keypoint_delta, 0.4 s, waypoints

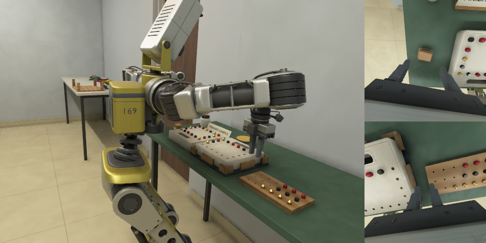R 294 339 841, 0 100 1, 52 1 -85, 23. L -4 320 1403, 0 100 0, 35 0 -94, 76. Base. Camera 429, 1 27 96, 100 -5 0

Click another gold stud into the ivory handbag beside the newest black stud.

R504514397501501498501501498 L500500500 B500500500
